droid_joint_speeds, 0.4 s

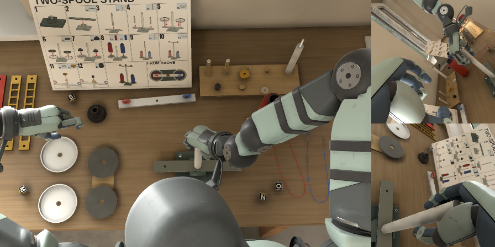R joints 114 9 37 127 14 35 -41, 373 -1 937, 0 -1 -100, 68 73 -1, 28, tips 13 19 105, 20 59 105, 6 59 105, -8 33 53. L joints 147 43 -30 111 -54 -44 -93, 383 277 1074, 9 -41 -91, -19 89 -42, 28, tips 13 -11 90, 13 -67 91, 5 -36 62, -8 -34 55. Torso joints 827. Base. Camera 77 30 1935, 35 0 -94, -3 -100 -1

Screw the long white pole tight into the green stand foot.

[0.02, 0.08, -0.25, -0.51, -0.63, -1.52, -1.73, 0.66, 0.000, 0.000, 0.000, 0.000, 0.000, 0.000, 0.000, 0.000, 0.000, 0.000, 0.000, 0.003, 0.00, 0.00, 0.00, -0.01, 0.00, 0.00, 0.00, 0.66, 0.000, 0.000, 0.000, 0.000, 0.000, 0.000, 0.000, 0.000, 0.000, 0.000, 0.000, 0.000, 0.000, 0.000, 0.000, 0.000]
